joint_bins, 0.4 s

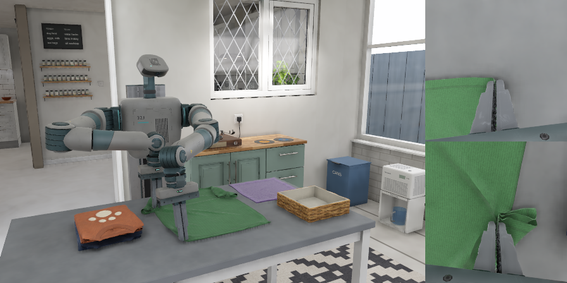R joints 89 24 -96 115 -94 86 -98, 506 -55 17, 0 -3 -100, 16 -99 3, 4. L joints 87 -6 -95 35 84 -82 50, 806 -14 16, 13 7 -99, 14 -99 -5, 3. Torso joints 581. Base. Camera 1800 -228 517, -94 30 -19, 31 95 -1

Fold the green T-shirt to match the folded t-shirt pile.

133 130 132 131 133 130 126 5 131 140 132 148 128 131 136 5 128 128 128 128
